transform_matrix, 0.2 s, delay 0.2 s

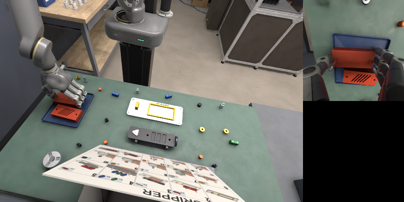R 443 -199 35, 0 0 -100, -11 99 0, 119, tips 0 -73 176, 30 69 178, 0 70 178, -30 69 178. Base. Camera 783 260 641, -59 -7 -80, -24 97 9
matrix: -0.994 -0.107 -0.001 0.443 -0.107 0.994 -0.002 -0.199 0.001 -0.002 -1.000 0.035; gripper: 0.119; thumb: 0.000 -0.073 0.176; index: 0.030 0.069 0.178; middle: 0.000 0.070 0.178; ring: -0.030 0.069 0.178
base: 0.000 0.000 0.000

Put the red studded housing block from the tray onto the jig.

matrix: -0.994 -0.107 -0.001 0.443 -0.107 0.994 -0.002 -0.198 0.001 -0.002 -1.000 0.036; gripper: 0.101; thumb: 0.000 -0.048 0.178; index: 0.030 0.054 0.179; middle: 0.000 0.054 0.179; ring: -0.030 0.055 0.179
